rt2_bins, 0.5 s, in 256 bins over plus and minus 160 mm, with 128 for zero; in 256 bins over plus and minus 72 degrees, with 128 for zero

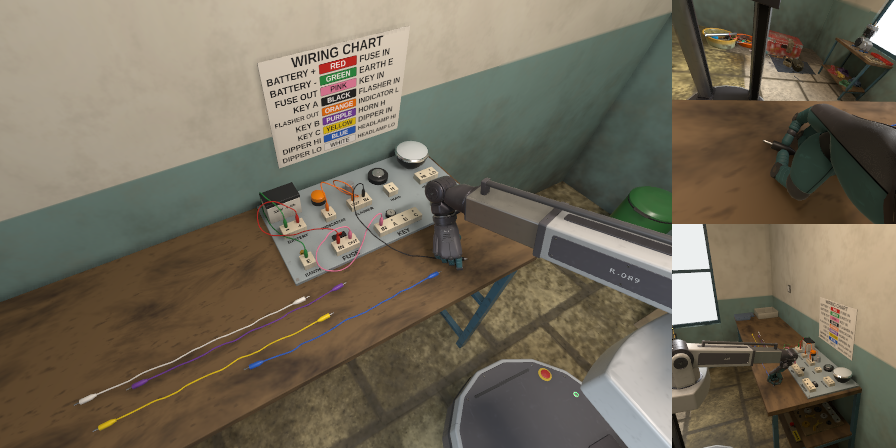R 514 164 -6, -10 -32 -94, -85 51 -9, 0, tips 19 37 103, 21 58 102, 7 32 72, -8 28 66, -17 30 58. Base. Camera 120 691 841, 61 -23 -76, -38 -92 -3

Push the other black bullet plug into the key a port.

0 132 131 156 132 126 126 255 128 125 129 127 131 130 128 129 126 128 128 127 128 128 128 128 128 128
